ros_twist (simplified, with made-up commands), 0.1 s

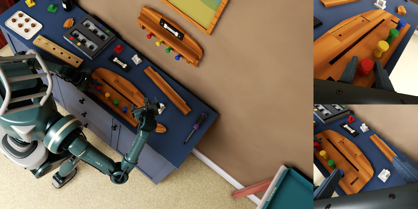R 438 -364 226, 59 50 -64, 78 -55 29, 110. L 399 -88 53, 42 -69 -59, -85 -52 0, 35. Base. Camera -142 -619 1671, 39 13 -91, 62 -77 16

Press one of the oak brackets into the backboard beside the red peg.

right_twist: {linear: {x: 0.000, y: 0.000, z: 0.000}, angular: {x: 0.00, y: 0.00, z: 0.00}}
right_gripper: {position: 0.110}
left_twist: {linear: {x: -0.016, y: 0.020, z: 0.039}, angular: {x: 0.00, y: 0.00, z: 0.00}}
left_gripper: {position: 0.035}
cmd_vel: {linear: {x: 0.000, y: 0.000}, angular: {z: 0.00}}
